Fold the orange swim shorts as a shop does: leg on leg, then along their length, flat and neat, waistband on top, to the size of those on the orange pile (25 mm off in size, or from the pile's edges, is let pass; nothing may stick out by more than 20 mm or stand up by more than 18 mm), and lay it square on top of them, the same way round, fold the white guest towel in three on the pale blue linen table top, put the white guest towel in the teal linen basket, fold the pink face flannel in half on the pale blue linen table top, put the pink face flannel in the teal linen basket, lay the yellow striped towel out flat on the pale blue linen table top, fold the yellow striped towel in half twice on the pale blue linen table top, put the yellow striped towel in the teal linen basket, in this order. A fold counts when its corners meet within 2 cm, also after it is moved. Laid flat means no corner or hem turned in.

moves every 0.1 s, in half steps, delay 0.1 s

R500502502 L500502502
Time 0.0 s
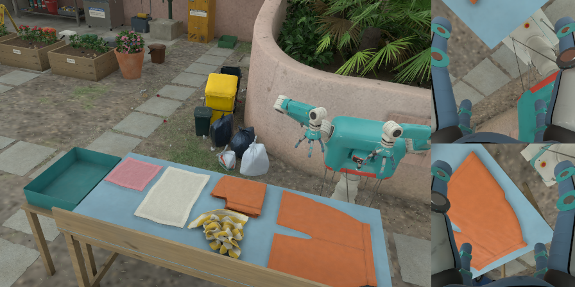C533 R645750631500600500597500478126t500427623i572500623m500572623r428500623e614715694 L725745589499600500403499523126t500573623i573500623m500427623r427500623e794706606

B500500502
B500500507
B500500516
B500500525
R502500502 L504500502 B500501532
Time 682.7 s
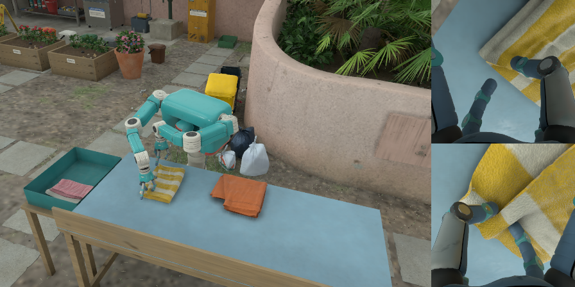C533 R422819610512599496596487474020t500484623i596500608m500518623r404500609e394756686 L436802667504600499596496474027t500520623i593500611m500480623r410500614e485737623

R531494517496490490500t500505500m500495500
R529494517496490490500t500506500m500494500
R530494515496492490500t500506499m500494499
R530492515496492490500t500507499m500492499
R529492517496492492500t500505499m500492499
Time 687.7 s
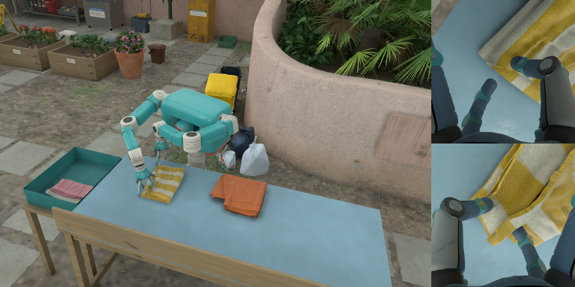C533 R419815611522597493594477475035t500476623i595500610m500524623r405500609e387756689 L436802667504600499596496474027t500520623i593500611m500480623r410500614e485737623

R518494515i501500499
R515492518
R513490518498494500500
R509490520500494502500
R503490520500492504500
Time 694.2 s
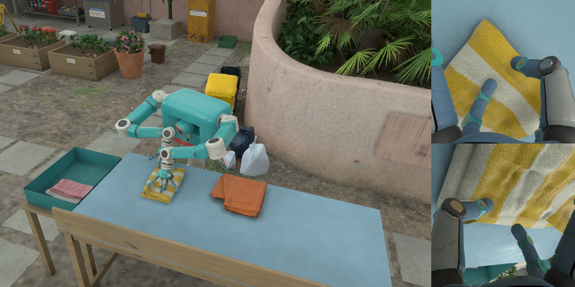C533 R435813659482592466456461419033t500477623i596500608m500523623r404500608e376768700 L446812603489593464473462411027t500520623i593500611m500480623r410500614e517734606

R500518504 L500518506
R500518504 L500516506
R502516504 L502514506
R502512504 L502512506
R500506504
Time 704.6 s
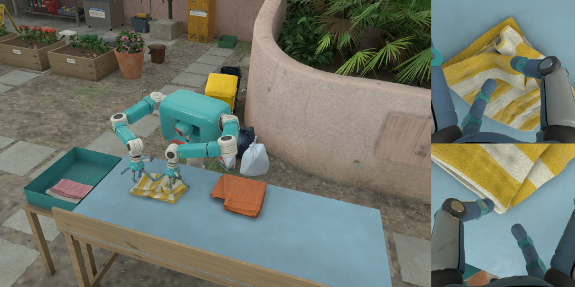C533 R406803614499600493474493404032t500478623i596500608m500523623r404500608e372751686 L460801602499600495474494404028t500520623i594500611m500479624r407500611e531729606

R477500535500508500500 L473500521500508500500 B505504526
R477500531500508500500 L473502519500508500500 B504505522
R477500531500508500500 L473500519500508500500 B503505519
R477500531500506500500 L475498519500508500500 B503506515
R481502523500506500500 L478500513500506500500 B502506510
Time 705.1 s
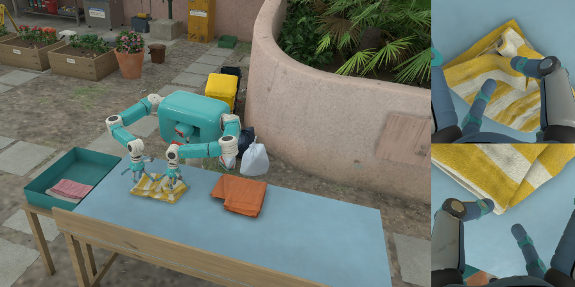C533 R407803614498600493474493404032t500478623i596500608m500523623r404500608e366752682 L460802602499600495474495404028t500520623i594500611m500479624r407500611e531730608

R483502517500506500500 L482502509500504500500 B499506505
R489498518500504500500 L486500510
R495496516 L492498510498502500500
R496500508 L494500506500502500500
R496504504 L494502502500502500500
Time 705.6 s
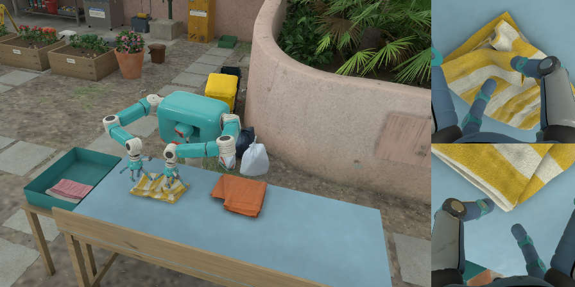C533 R404803616498600493471493404032t500478623i596500608m500523623r404500608e362752683 L457801603499600495472494404028t500520623i594500611m500479624r407500611e529731609

R496504504500502498500
R498500506 L498500506
R500498506500500500500
hold
hold
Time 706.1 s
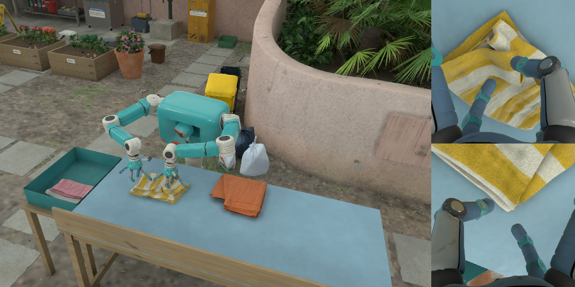C533 R403803616499600494471494405032t500478623i596500608m500523623r404500608e362752683 L457801603499600495471494404028t500520623i594500611m500479624r407500611e529731609

R498502506 L498504504496496500500 B500500500
L496506504494492500500
L492508502492490502500
L488508502490488502500
L488510502488486502500
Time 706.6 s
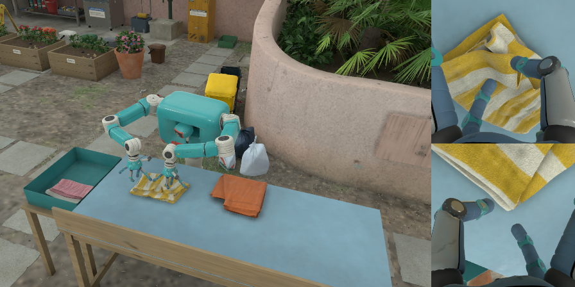C533 R403803616498600494471494405032t500478623i596500608m500523623r404500608e362752683 L456803602498600491476491403028t500520623i594500611m500479624r407500611e528731609

L488510502488486502500
R500500504 L488510500488486500500
L486510500488486500500
L486510502490486502500
L488512502490486502500
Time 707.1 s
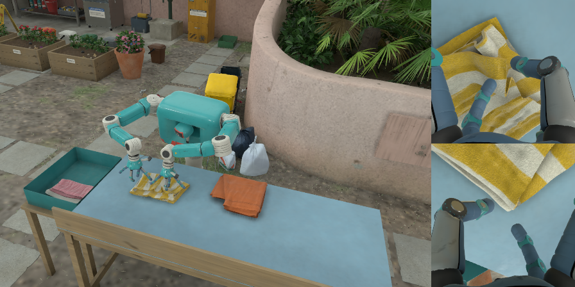C533 R403803616498600494471494404032t500478623i596500608m500523623r404500608e362752683 L453805601498598480489479403028t500520623i594500611m500479624r407500611e523731610

L490510502490488500500
L492506504492492500500
L496504504
hold
L500502504500498500500
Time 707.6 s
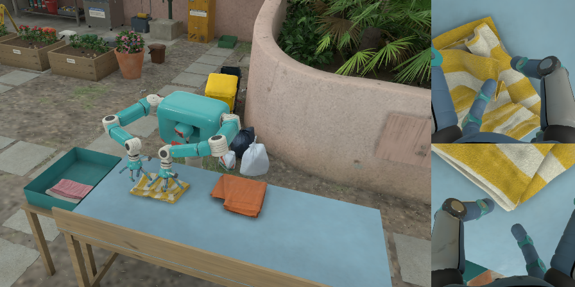C533 R403803616498600494471494404032t500478623i596500608m500523623r404500608e362752683 L450807600499596472498472404028t500520623i594500611m500479624r407500611e519732611

hold
L498500506500500500500
L500502506
L502506504
L504512504
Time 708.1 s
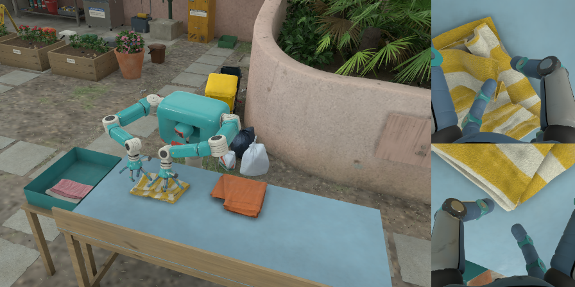C533 R403803616498600494471494404032t500478623i596500608m500523623r404500608e362752683 L450807600499596472498472404028t500520623i594500611m500479624r407500611e519732611

L504516504
L504520502
L504518502
L504514504
L504510504500502500500
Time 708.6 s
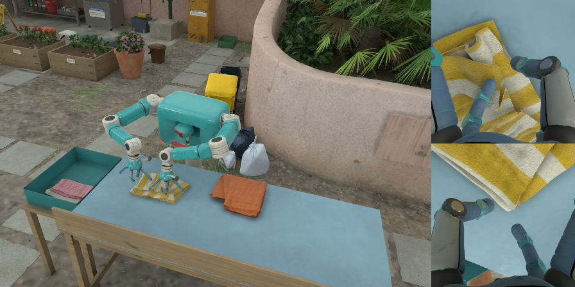C533 R403803616498600494471494405032t500478623i596500608m500523623r404500608e362752683 L452811599499596472498472404028t500520623i594500611m500479624r407500611e520735610

L506504502
L510502500500504500500
L512502500500506500500
L512502502500506500500
L512502500500506500500
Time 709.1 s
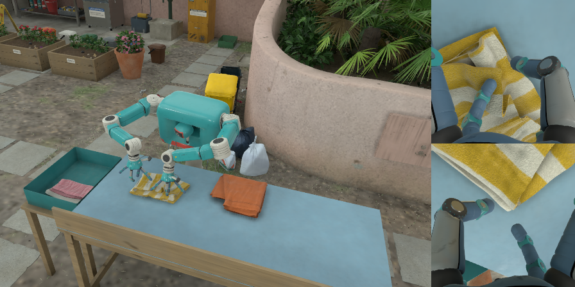C533 R403803616498600494471494404032t500478623i596500608m500523623r404500608e362752683 L454813599498596473495473404028t500520623i594500611m500479624r407500611e523735609

L514502498500506498500
L514500498500506498500
L514500498500506500500
L514500498498506500500
L514500498498506500500
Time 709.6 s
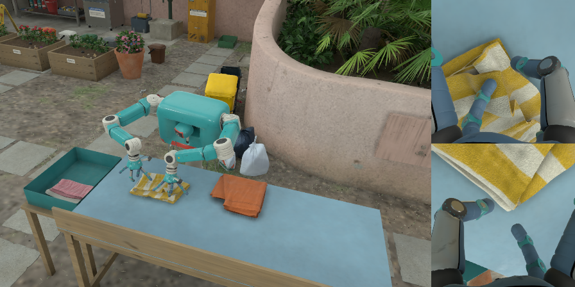C533 R403803616498600494471494404032t500478623i596500608m500523623r404500608e362752683 L457813597497596473490473404028t500520623i594500611m500479624r407500611e527735608

L512500498500506500500e508508498
L510502498e506510498
L508500500500504500500
hold
hold
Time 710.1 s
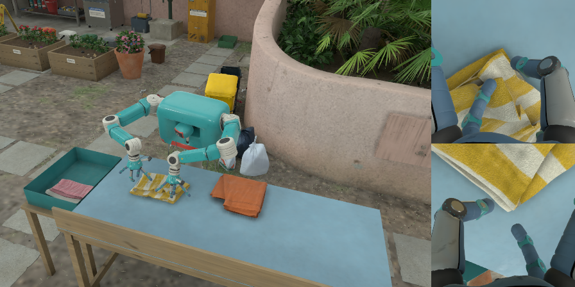C533 R403803616498600494471494404032t500478623i596500608m500523623r404500608e362752683 L461813595496596473485472405028t500520623i594500611m500479624r407500611e531734608

hold
hold
R500502504 L504502502500502498500
R500504502502500500500 L508502498500504500500
R500508502 L512502496500504500500
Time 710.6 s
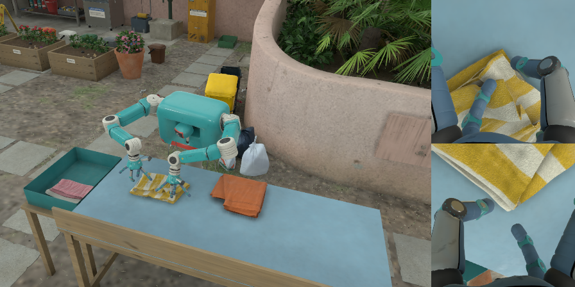C533 R403803616498600494471494405032t500478623i596500608m500523623r404500608e362752683 L461813595495596473484472405028t500520623i594500611m500479624r407500611e531733608

R502508500504500498500 L512500498500504500500
R500508500504500498500 L506492502504502498500
R500508500504500498500 L500484504506500498500
L498486506504500500500
hold
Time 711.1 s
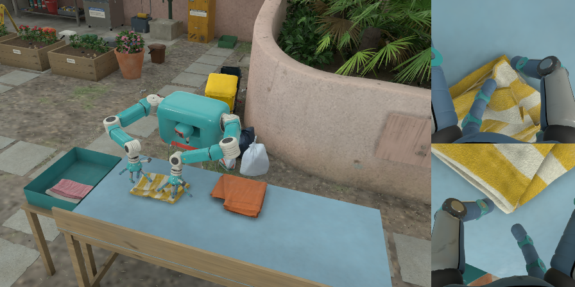C533 R403805615499600497471497404032t500478623i596500608m500523623r404500608e364753682 L463811593495597475482475405028t500520623i594500611m500479624r407500611e534733608

hold
hold
hold
hold
L500502504
